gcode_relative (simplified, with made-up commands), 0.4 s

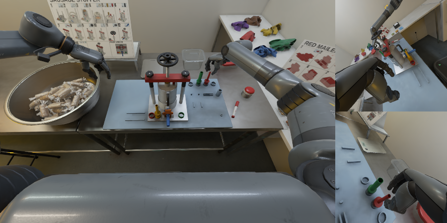R 740 -280 136, 0 0 -100, 87 50 0, 27, tips 17 25 123, 25 68 125, 6 68 125, -13 40 67. L 546 296 275, 0 0 -100, -20 98 0, 25, tips 17 -18 124, 26 -75 125, 6 -44 75, -13 -40 66. Base. Head 0 58. Camera 119 0 655, 52 0 -85, -1 -100 0

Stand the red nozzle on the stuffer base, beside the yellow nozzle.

T1 G91 G1 X-0.7 Y0.1 Z-37.9 A0.0 B0.0 C0.5 S16.8
T1 M100 (thumb) -0.1 4.0 0.0
T1 M100 (index) -0.9 -6.1 0.0
T1 M100 (middle) 0.0 -4.3 0.0
T2 G91 G1 X0.0 Y0.0 Z0.0 A0.0 B0.0 C0.0 S25.0
